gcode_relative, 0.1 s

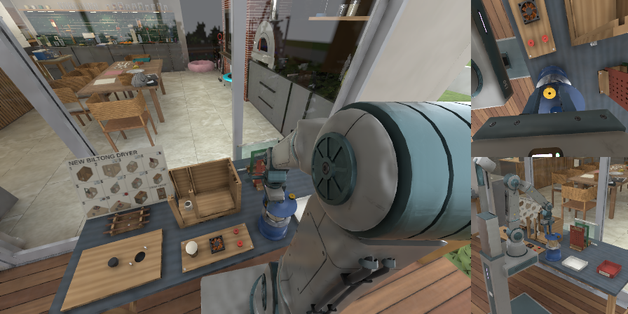R 338 -53 219, 0 0 -100, 100 -7 0, 35. Base. Camera 7 135 758, 75 -14 -65, -18 -98 0

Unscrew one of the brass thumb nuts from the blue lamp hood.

G91 G1 X0.5 Y-0.1 Z-0.2 A0.0 B0.0 C-11.7 S35.3
